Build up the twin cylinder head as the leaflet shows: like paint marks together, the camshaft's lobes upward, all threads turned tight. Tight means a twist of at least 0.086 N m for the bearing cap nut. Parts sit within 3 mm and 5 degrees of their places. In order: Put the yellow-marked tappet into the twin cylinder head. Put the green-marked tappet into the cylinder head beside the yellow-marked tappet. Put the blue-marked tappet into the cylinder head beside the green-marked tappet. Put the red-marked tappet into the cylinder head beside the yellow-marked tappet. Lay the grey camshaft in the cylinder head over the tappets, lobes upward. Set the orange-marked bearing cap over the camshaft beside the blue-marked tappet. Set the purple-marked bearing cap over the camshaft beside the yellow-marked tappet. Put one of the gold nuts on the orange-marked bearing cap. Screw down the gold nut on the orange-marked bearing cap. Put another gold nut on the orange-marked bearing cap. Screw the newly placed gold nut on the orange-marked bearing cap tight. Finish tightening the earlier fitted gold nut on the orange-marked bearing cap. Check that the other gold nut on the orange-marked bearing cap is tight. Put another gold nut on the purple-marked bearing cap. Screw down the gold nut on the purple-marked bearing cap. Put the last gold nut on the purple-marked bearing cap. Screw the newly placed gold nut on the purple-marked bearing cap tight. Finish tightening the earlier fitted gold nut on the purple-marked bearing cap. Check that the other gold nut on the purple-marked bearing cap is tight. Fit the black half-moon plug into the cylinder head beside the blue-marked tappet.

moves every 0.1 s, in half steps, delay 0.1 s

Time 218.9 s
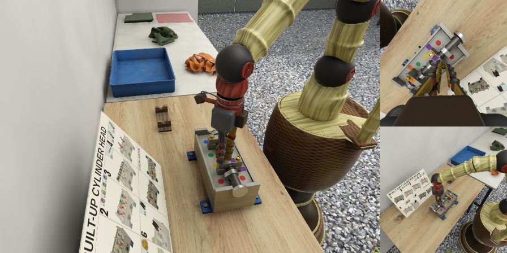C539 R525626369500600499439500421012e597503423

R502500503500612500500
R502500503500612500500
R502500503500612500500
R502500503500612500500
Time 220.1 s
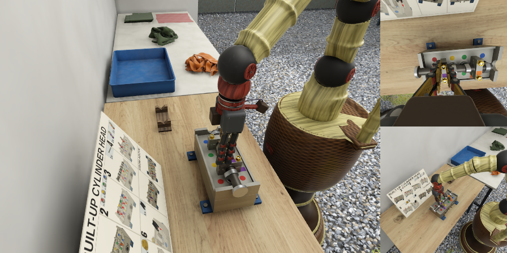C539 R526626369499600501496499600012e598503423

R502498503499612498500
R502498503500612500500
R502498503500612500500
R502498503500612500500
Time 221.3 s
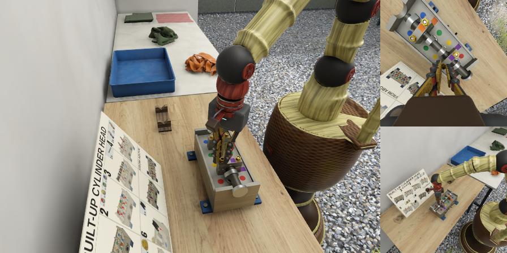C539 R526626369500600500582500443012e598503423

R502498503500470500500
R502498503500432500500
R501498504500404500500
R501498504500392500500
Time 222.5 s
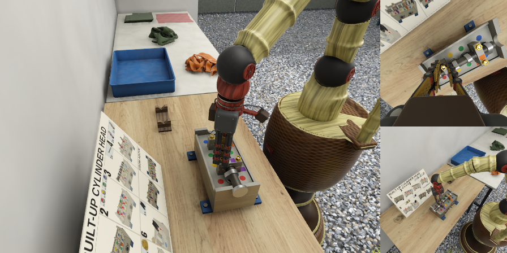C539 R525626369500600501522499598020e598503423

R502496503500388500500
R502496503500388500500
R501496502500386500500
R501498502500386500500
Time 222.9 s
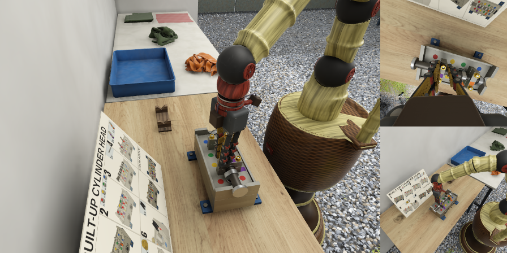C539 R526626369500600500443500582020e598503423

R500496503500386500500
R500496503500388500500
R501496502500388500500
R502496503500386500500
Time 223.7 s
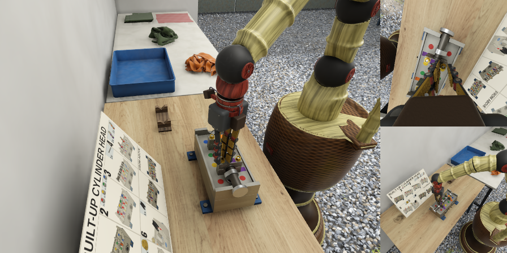C539 R525626369500600500424500436020e598503423

R501498502500396500500
R501498502500412500480
R501496502500446500500
R502496503500478500500
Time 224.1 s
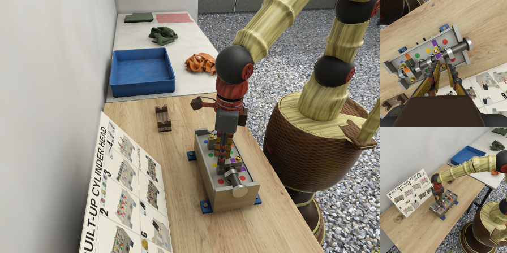C539 R525626369500600500483500401020e597503423

R502496503
hold
hold
hold
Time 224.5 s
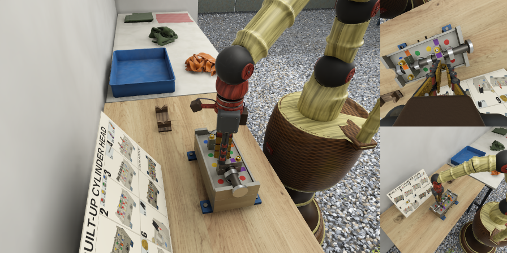C539 R525626369500600500487500401013e597503423

hold
hold
R500496507500534500500
R500496507500572500500
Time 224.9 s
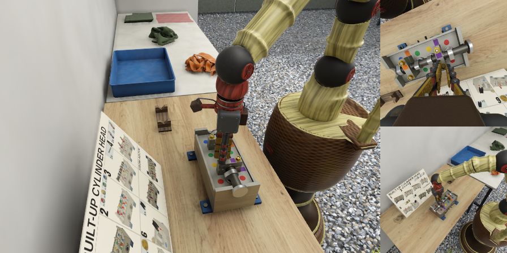C539 R525626369500600500485500401012e597503423

R500496507500598500500
R500496507500608500500
R503496508500614500500
R503496508500616500500
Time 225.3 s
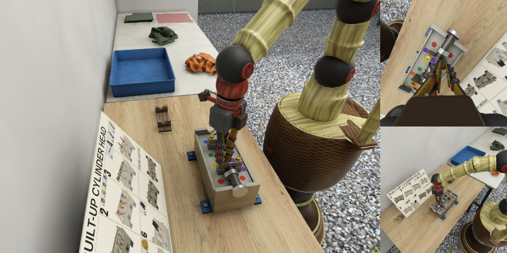C539 R525626369500600499424499435012e598503423

R503496508502616499500
R505496506502614499500
R505496506502614499500
R505496506500616500500
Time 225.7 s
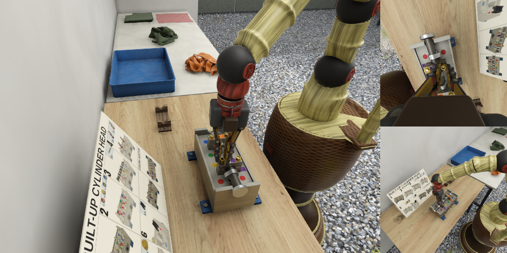C539 R525626369499600500401499512012e598503424

R506496505500616500500
R505496504499614498500
R505496504500614497500
R505496504500616497500
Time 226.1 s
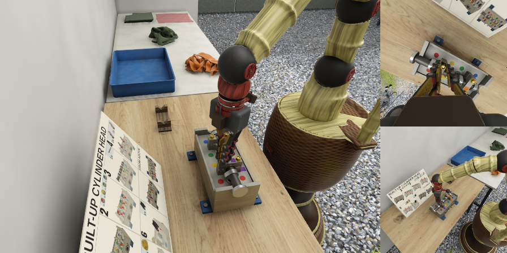C539 R526626369499600500442500582012e599503424

R504496502500616500500
R504496502500614500500
R504496502499614498500
R503496500499614498500
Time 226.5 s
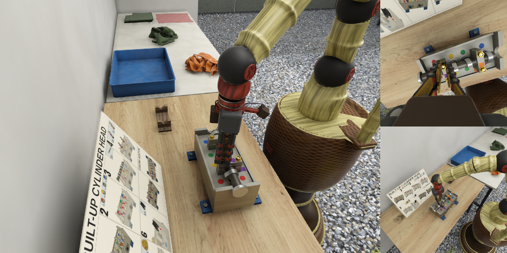C539 R526626369500600501522499598012e598503423

R503496500500614500500
R503496500500614500500
R500496500500614500500
R500496500498614501500
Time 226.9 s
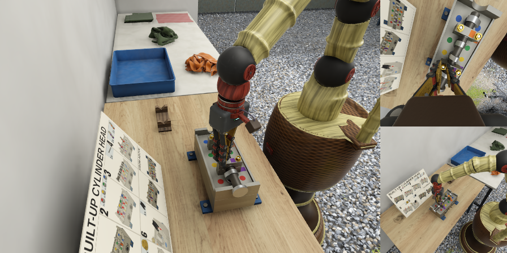C539 R526626369500600501587499549012e598503423

R500496500498612501500
R498496501498612501500
R498496501500602500500
R500496503500588500510
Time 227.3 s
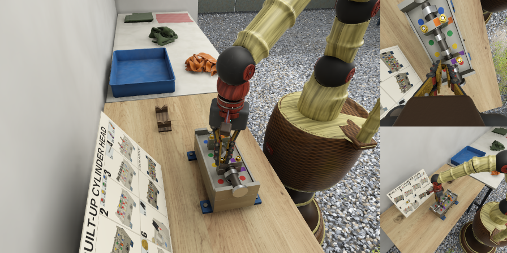C539 R526626369500600501595500470012e597504423

R500496503498554501509
R500496503498518501500
R500496503500470500500
R500496503500432500500
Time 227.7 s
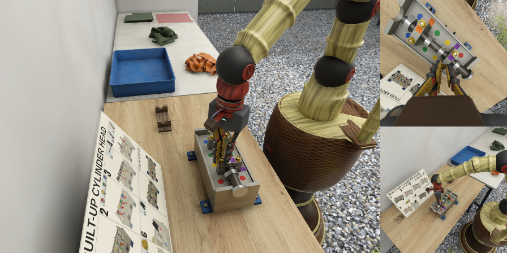C539 R526626369500600500582500443014e597504423

R502496503500406500500
R502496503500392500500
R502496503500386500500
R502496503498386501500
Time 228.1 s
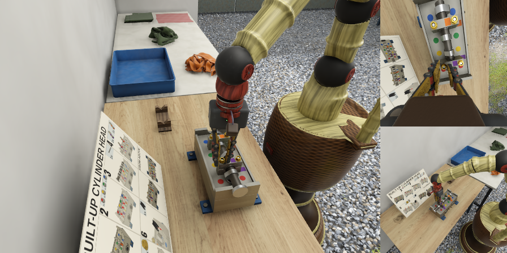C539 R525626369501600501600499500021e597504423

R502496503498388501500
R502496503500388500500
R500496503501386502500
R500498503500386500500
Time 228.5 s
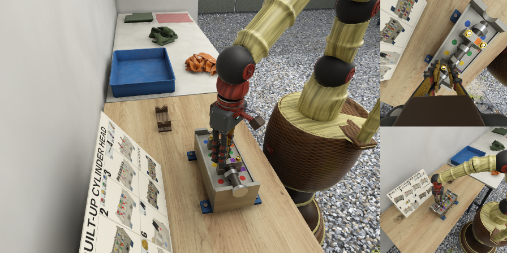C539 R526626369500600501560500580021e598503423

R501498502500388500500
R501496502500388500500
R502496503500386500500
R502496503500386500500
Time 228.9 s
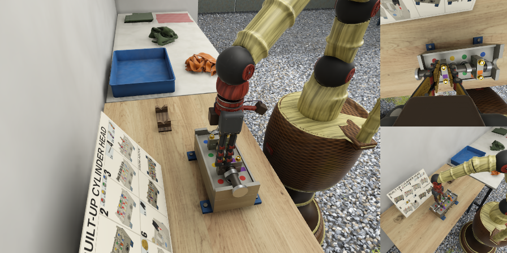C539 R525626369500600500481500598021e597504423

R502496503500388500500
R501496502500388500500
R501496502498386501500
R500496503498386501500
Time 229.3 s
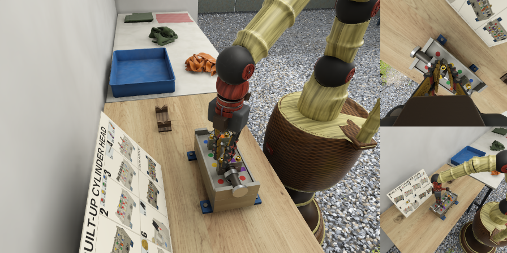C539 R525626369500600500415500552021e597503423

R501496504501388502500
R502498503501388502500
R501498502500386500500
R501496502500386500500
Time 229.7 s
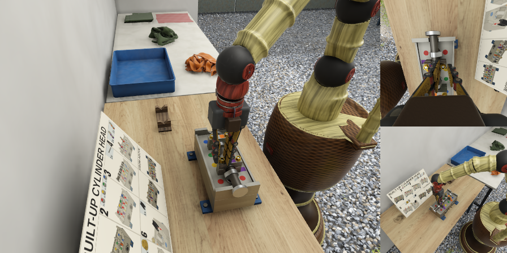C539 R525626369500600500404500472021e598503423

R502496503500386500500
R502496503500388500500
R502496503500398500500
R501496502498414501479
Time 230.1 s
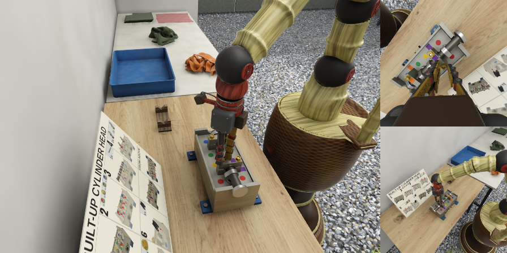C539 R525626369500600500456500410021e597504423

R501496502498446501500
R502496503500476500500
hold
hold
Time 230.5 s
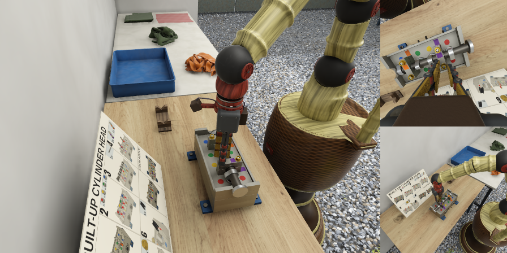C539 R525626369500600500487500401021e597503423

hold
hold
hold
hold
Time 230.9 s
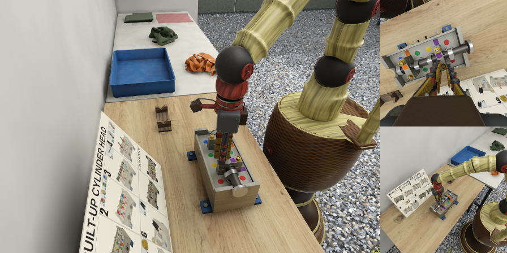C539 R525626369500600500488500401012e597503423

R502496506500536500500
R500496507500574500500
R500496507500598500500
R500496507502608499500
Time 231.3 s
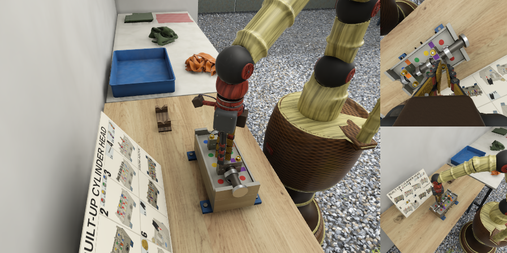C539 R525626369500600499455499411012e598503423

R503496508502614499500
R503496508502614499500
R503496508502614499500
R505496506502614499500
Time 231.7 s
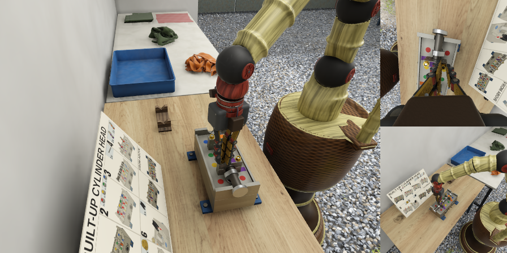C539 R525626369500600499404500471012e598503424

R505496506500616500500
R505496506500616500500
R506496505502614499500
R505496504500614497500
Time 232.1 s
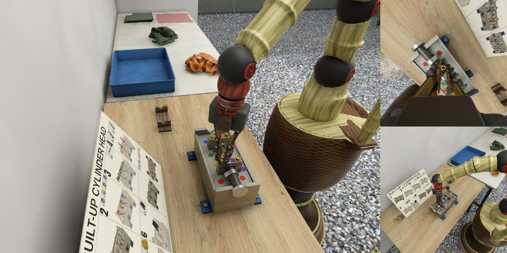C539 R526627369499600499410499543012e598503424

R505496504499616498500
R505496504499616498500
R504496502500614500500
R504496502500614500500
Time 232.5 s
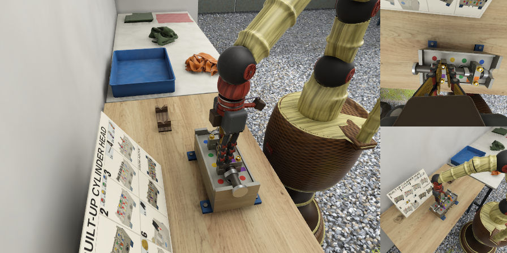C539 R526627369499600500481500598012e598503423

R504496502499614498500
R503496500499614498500
R503496500500614500500
R503496500500614500500
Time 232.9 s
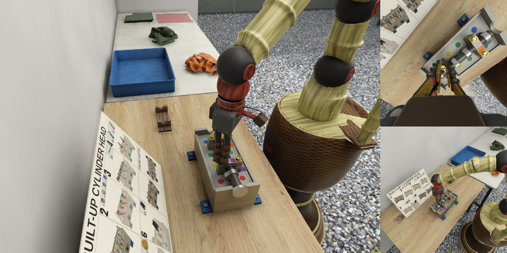C539 R526627369500600501560499580012e598503423

R500496500498614501500
R500496500498614501500
R500496500498612501500
R498496501498610501500
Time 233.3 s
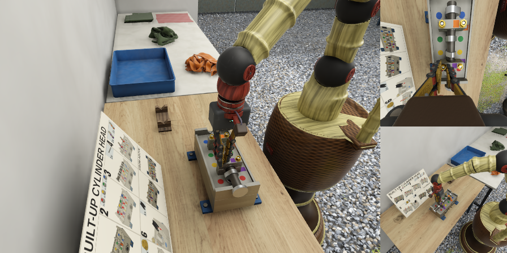C539 R526627369500600501600500509012e598504423

R498496501498602501500
R498496501500588500510
R500496503500556500509
R500496503498518501500
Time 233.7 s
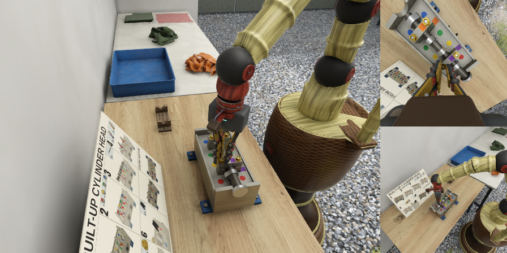C539 R526627368501600501583500444012e597504422

R500496503498470501500
R500496503498430501500
R501498504501404502500
R502496503501392502500
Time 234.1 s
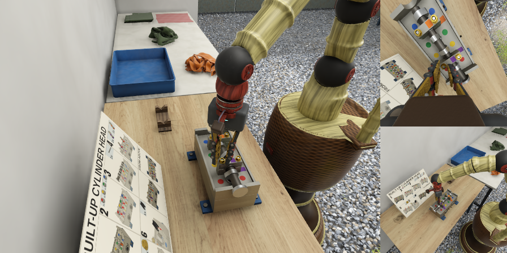C539 R525627369501600500592499462021e597504423

R502496503500388500500
R501496502500388500500
R501496502500388500500
R501496502500386500500
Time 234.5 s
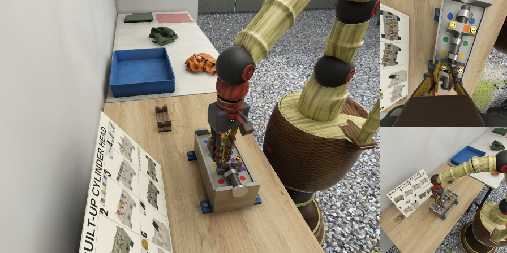C539 R525627369500600501587500549021e597504423

R502496503500386500500
R502496503500388500500
R502496503500388500500
R501498504500386500500
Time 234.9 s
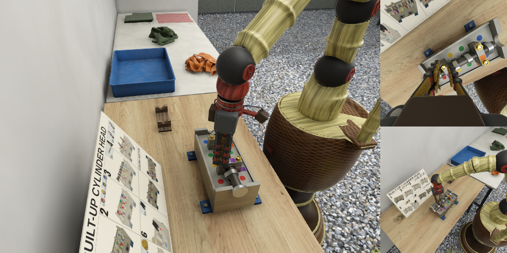C539 R525627369500600501522500597021e597504423

R500498503500386500500
R501496502500386500500
R501496502500388500500
R502496503500388500500
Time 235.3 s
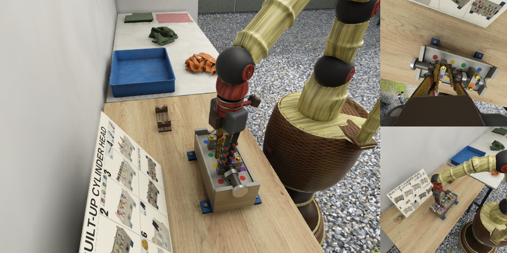C539 R525627369500600500442500582021e597504423

R502496503500386500500
R502496503498386501500
R501496502498388501500
R502496503501388502500
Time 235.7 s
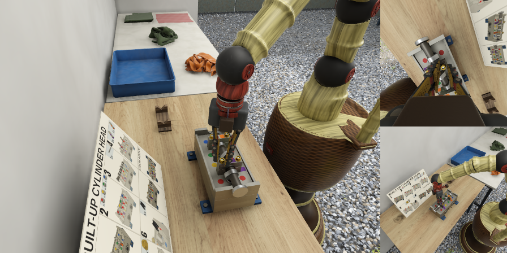C539 R525627369500600500401500513021e598503423

R501498504501386502500
R501498502500386500500
R501496502500388500500
R501496502500390500500
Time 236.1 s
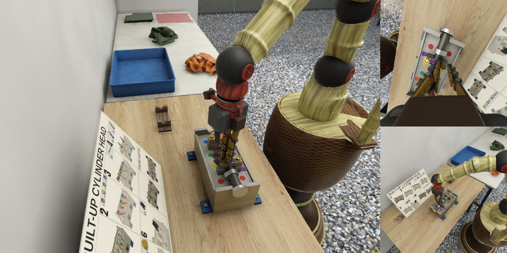C539 R525627369500600500424500435021e597504423

R502496503500398500500
R502496503500412500479
R502496503498444501500
R501496502498476501500
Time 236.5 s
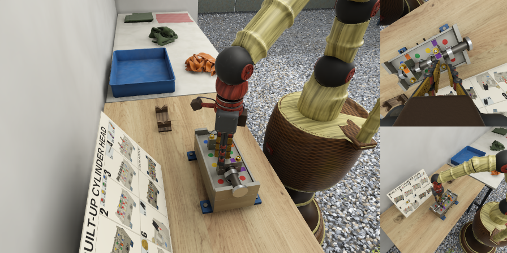C539 R525627369500600500483500402021e597504423

hold
hold
hold
hold
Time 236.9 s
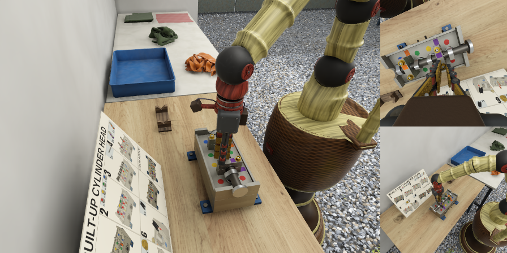C539 R525627369500600499488499401013e597503423

hold
hold
R502496506500536500500
R502496506502572499500
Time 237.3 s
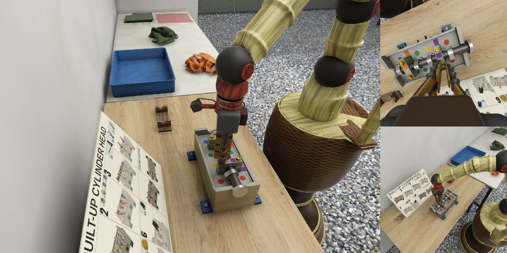C539 R525627369500600499485499401012e597503423

R502496506502596499500
R500496507500608500500
R503496508500614500500
R503496508500616500500
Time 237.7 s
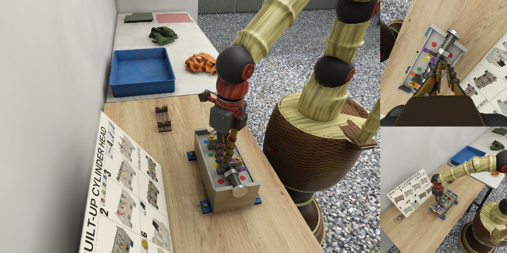C539 R525627369500600499424499435012e598503423

R503496508502614499500
R505496506502614499500
R505496506502616499500
R505496506499616498500
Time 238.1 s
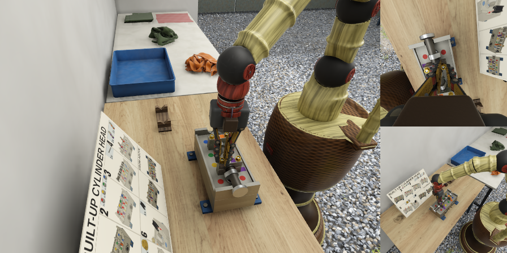C539 R525627369499600500401499513012e598503423

R505496504499614498500
R505496504499614498500
R505496504502614499500
R505496504502616499500
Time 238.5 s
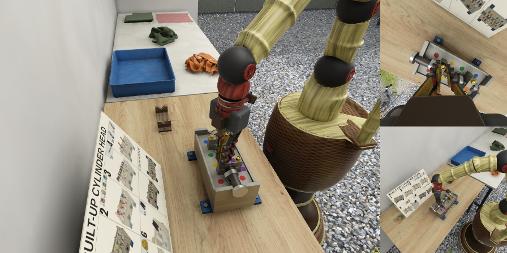C539 R526627369499600500434500575012e598503424

R504496502499616498500
R504496502499614498500
R504496502500614500500
R503496500500614500500
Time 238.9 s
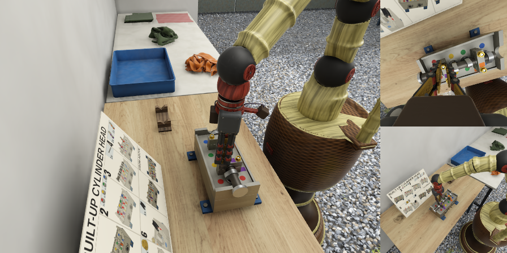C539 R526627369500600500522500598012e598503423

R503496500500614500500
R501498502498614501500
R501498502498614501500
R500498500500612500500
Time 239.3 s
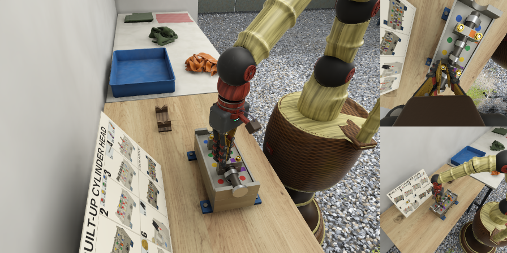C539 R526627369500600501587500549012e598503423

R500498500499612498500
R498498501498612501500
R498496501498604501500
R500496503500588500510
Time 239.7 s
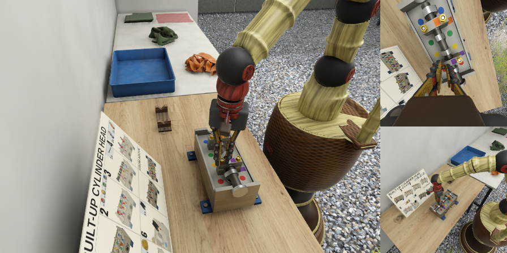C539 R526627369501600500595500470012e597504423

R500496503500554500509
R500496503500516503500
R500496503500470503500
R500496503500430500500
